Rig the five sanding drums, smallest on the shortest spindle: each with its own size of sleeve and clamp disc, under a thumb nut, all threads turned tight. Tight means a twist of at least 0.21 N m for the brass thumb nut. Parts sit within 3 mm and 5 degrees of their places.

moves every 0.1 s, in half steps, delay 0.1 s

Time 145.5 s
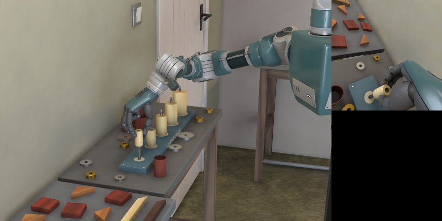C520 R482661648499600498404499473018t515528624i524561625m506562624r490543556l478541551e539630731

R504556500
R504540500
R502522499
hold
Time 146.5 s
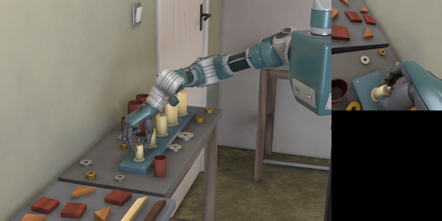C520 R482670648499600498404499472021t515526624i524561626m506562625r490543556l478541551e541633732

R503484498t500499500i500503500m500503500
R503470501t500498500i500503500m500503500
R502448508t500492500i500511500m500509500r500498503l500500502
R501430521t500487500i500515500m500514500r500499503l500499503
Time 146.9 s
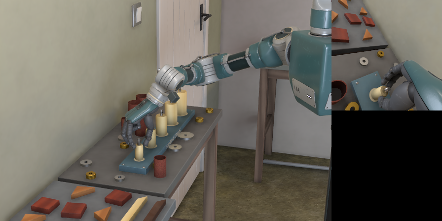C520 R482664649499600498404499473028t515524624i524566626m506567625r490543557l478541551e540631732

R499428549t500483500i500519500m500518500r500498507l501498506
R496440579t500482500i500518499m500518500l500499503
R496456598t500485500i500516499m500516500r500500504
R495466604i500510500r500500502l500500502
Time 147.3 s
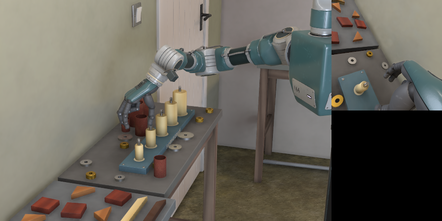C520 R481652663499600498404498473070t515504624i524589625m506589625r490541563l478540556e544624742

R494474606r500500502e556458569
R494478606e557454564
R494484606l500500502
R494488606502500499500r500499501
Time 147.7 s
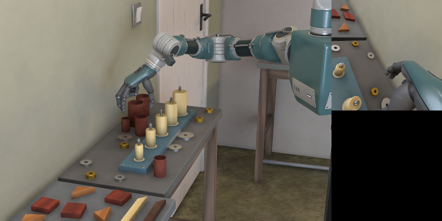C520 R479647689499600499404499473080t515499624i524594625m506594625r490541565l478540558e556615756

R495492608
R493494609l501500501
R495500608
R494504606
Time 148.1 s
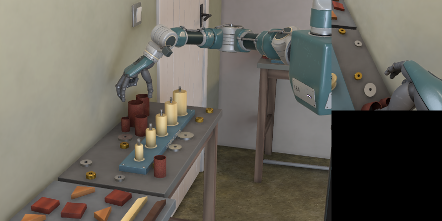C520 R477647709500600499404499472080t515499624i524594625m506594625r490540566l479540559e568608764

R494512606
R493518605
R495530592
R496536575
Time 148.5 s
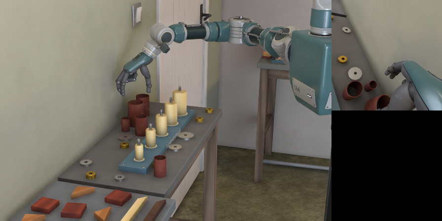C520 R475651730500600499404500472080t515499624i524594625m506594625r490540566l479540559e576602768

R497536546
R501530521
R502516503
R504504500
